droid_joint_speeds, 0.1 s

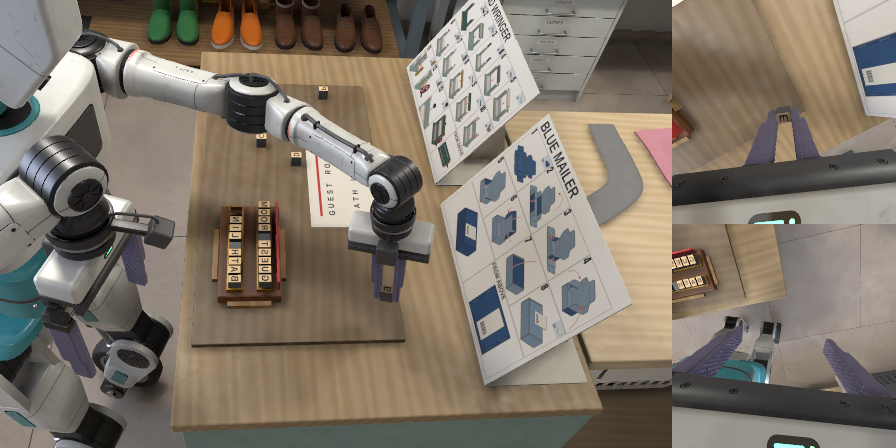R joints 143 49 -102 110 -48 104 -117, 329 -212 1178, 0 0 -100, 0 -100 0, 128. L joints 92 1 -76 32 77 -92 121, 655 80 980, 12 -3 -99, 99 1 12, 21. Torso joints 353. Base. Camera 639 -565 1893, -9 64 -76, 96 25 10

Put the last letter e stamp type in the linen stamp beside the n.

[0.00, 0.00, 0.00, -0.01, 0.00, 0.00, 0.00, 0.00, -0.08, 0.67, 0.07, 1.36, 0.07, -0.28, -0.62, 0.86, -0.002, 0.000, 0.000, 0.00]
